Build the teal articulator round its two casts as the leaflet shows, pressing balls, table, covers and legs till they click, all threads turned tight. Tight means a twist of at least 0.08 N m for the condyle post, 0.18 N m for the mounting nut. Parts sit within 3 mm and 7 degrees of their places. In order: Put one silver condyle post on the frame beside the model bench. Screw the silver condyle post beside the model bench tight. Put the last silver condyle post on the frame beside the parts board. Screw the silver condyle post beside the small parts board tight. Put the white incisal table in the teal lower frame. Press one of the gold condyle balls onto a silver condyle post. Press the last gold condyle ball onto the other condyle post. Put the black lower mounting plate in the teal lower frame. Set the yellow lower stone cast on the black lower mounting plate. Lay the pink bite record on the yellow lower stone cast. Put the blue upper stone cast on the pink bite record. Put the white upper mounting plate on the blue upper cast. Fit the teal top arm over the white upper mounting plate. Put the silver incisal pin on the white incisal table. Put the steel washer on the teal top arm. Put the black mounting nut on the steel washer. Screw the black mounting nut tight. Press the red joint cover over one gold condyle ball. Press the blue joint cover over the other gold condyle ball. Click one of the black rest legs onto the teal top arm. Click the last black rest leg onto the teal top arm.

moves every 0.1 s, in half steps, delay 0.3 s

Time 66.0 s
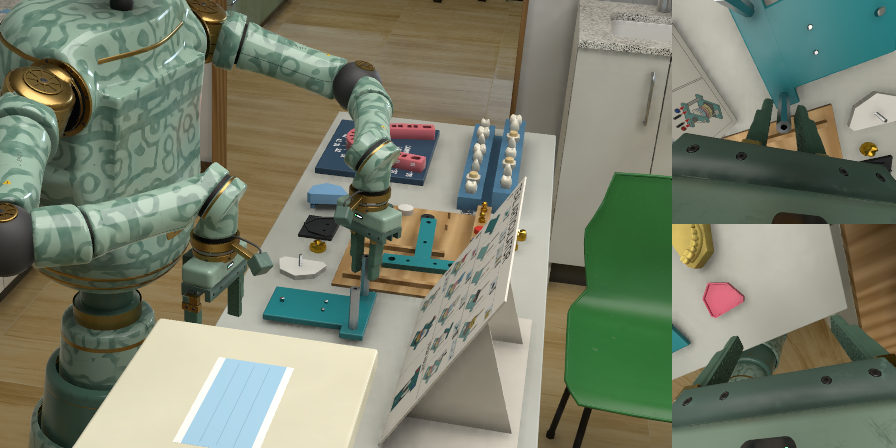C526 R465719601499600501461500408110e403665565 L522731673500600500422500563028e517671745

L497500501499382502500
L499500502500384500500
L500498500500382500500
L498498499500384500500
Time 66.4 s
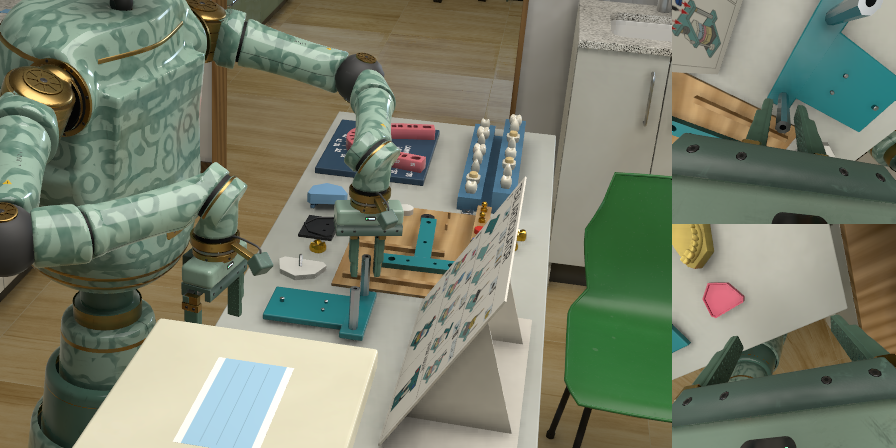C526 R465719601499600501461500408110e403665565 L522731673500600500402500480028e518667745

L500498500500384500500
L500498500500382500500
L497500501500382500500
L497498501498390499500
